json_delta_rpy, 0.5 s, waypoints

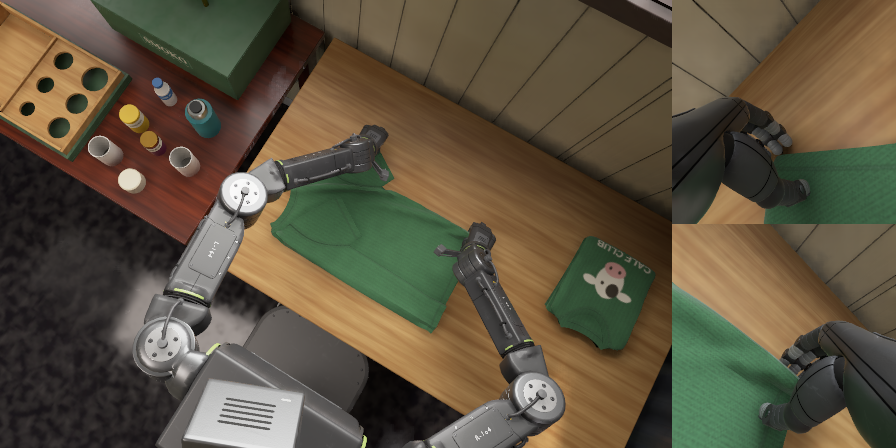R 602 -196 13, 0 0 -100, 100 0 0, 35, tips 12 16 104, 17 63 105, 3 64 105, -10 64 102, -23 66 92. L 690 128 13, 0 0 -100, -100 0 0, 36, tips 13 -15 104, 18 -64 105, 4 -64 105, -11 -65 102, -23 -66 92. Base. Camera 268 2 1248, 16 9 -98, 51 -86 0

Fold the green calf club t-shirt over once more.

{"right": {"position": {"x": -1.5, "y": -0.4, "z": -3.4}, "grip": 0.32, "thumb": {"thumb_x": 0.7, "thumb_y": 5.5, "thumb_z": -0.5}, "index": {"index_x": 0.0, "index_y": -3.0, "index_z": -0.5}, "middle": {"middle_x": 0.0, "middle_y": -2.0, "middle_z": -0.5}, "ring": {"ring_x": 0.0, "ring_y": -5.5, "ring_z": 0.0}, "little": {"little_x": 0.0, "little_y": -6.0, "little_z": 0.0}}, "left": {"position": {"x": -1.5, "y": 0.3, "z": -2.9}, "grip": 0.18, "thumb": {"thumb_x": 1.4, "thumb_y": -19.1, "thumb_z": -4.5}, "index": {"index_x": 0.0, "index_y": 10.2, "index_z": -2.0}, "middle": {"middle_x": 0.0, "middle_y": 5.6, "middle_z": -1.5}, "ring": {"ring_x": 0.0, "ring_y": 6.5, "ring_z": 0.0}, "little": {"little_x": 0.0, "little_y": 6.6, "little_z": 0.0}}, "base": {"forward": 0.0, "left": 0.1, "turn_left": 0.0}}
